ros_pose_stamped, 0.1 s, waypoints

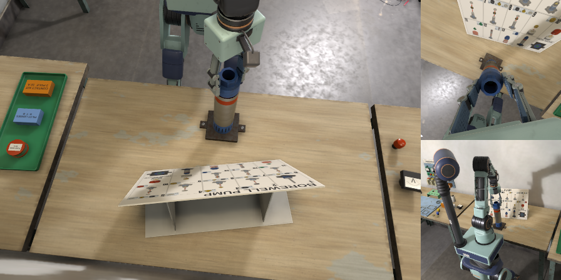R 409 102 249, -1 0 -100, 64 -77 -1, 59. Base. Camera 799 93 784, -40 -3 -92, -10 99 1
pose: {position: {x: 0.4094, y: 0.1017, z: 0.2491}, orientation: {x: -0.939, y: -0.343, z: 0.003, w: 0.003}}
gripper: {position: 0.0592}
base: {forward: 0.0000, left: 0.0000, turn_left: 0.000}

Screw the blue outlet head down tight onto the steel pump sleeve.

pose: {position: {x: 0.4086, y: 0.1025, z: 0.2492}, orientation: {x: -0.994, y: -0.105, z: 0.004, w: -0.003}}
gripper: {position: 0.0546}
base: {forward: 0.0000, left: -0.0008, turn_left: -0.001}
